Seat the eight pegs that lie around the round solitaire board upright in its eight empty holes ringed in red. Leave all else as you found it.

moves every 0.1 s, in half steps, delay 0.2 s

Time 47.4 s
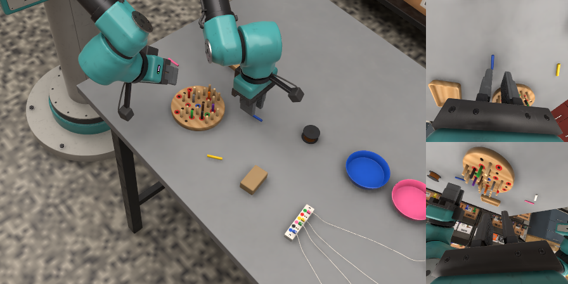C555 R486718454558570540419550530020 L536738445503600497434500424020

R512500533448438486500
R508498528457448489500
R506500520471462492500 L499500498500500500500
R504500510485480495500
R502500503494494499500
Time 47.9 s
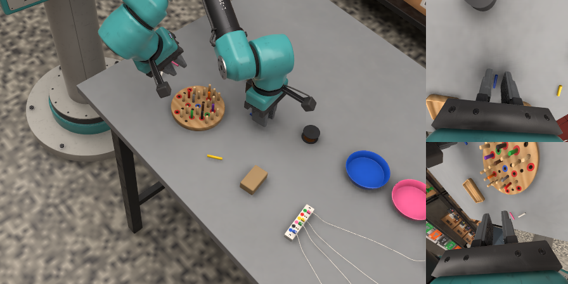C555 R489718463548581534429559461020 L540742443505600496437500422020

R501500502497498499500
hold
hold
L501508502500498500500
L499516503
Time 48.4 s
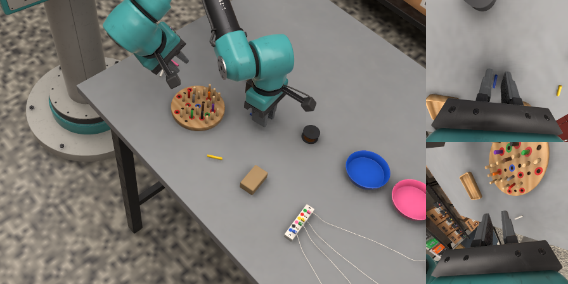C555 R489718463548582533433558454020 L540742443505600497438500422020

L499518503500498500500
L500512500
L502506499
hold
hold
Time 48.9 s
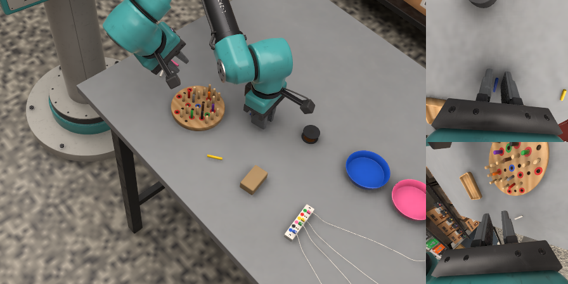C555 R489718463548582533433558454020 L540746443505600497439500421020

L500502500500500500480
hold
hold
hold
hold
